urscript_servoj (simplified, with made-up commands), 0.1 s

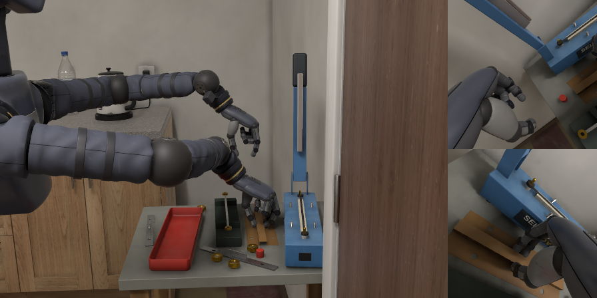R joints 79 -1 -97 68 -137 75 -92, 625 83 16, 3 0 -100, 99 -16 3, 14, tips 15 32 124, 24 60 126, 7 61 125, -10 43 56, -22 41 51. L joints 86 57 -81 95 72 -62 28, 621 275 152, 0 0 -100, -97 24 0, 19, tips 15 -23 125, 15 -70 126, 6 -43 74, -10 -41 66, -22 -39 59. Torso joints 677. Base. Camera 374 -1163 525, 13 96 -24, 99 -14 -2
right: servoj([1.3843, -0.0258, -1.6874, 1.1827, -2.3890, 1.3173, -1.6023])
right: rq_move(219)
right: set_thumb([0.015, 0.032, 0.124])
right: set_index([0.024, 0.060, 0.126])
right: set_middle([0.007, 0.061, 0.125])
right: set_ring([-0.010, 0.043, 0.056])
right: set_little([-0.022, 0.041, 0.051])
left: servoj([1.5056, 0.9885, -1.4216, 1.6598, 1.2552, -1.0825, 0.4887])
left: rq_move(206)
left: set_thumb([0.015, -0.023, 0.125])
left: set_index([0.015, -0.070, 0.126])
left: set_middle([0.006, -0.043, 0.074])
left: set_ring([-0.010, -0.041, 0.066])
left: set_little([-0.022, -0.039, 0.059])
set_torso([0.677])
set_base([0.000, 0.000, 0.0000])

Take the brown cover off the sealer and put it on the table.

right: servoj([1.3826, -0.0263, -1.6889, 1.1814, -2.3897, 1.3165, -1.6019])
right: rq_move(255)
right: set_thumb([0.016, 0.041, 0.121])
right: set_index([0.023, 0.055, 0.124])
right: set_middle([0.006, 0.056, 0.123])
right: set_ring([-0.010, 0.043, 0.055])
right: set_little([-0.021, 0.041, 0.052])
left: servoj([1.5055, 0.9876, -1.4216, 1.6580, 1.2557, -1.0824, 0.4877])
left: rq_move(209)
left: set_thumb([0.015, -0.026, 0.124])
left: set_index([0.015, -0.067, 0.125])
left: set_ring([-0.010, -0.041, 0.065])
left: set_little([-0.021, -0.039, 0.059])
set_base([0.000, 0.000, 0.0004])
